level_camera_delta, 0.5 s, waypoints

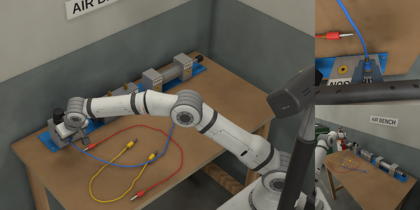R -326 1257 1299, -29 90 32, -75 -1 -66, 14. Base. Camera 1314, 0 64 77, 100 -1 0

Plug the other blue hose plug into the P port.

R504492496500500499512 B500500500
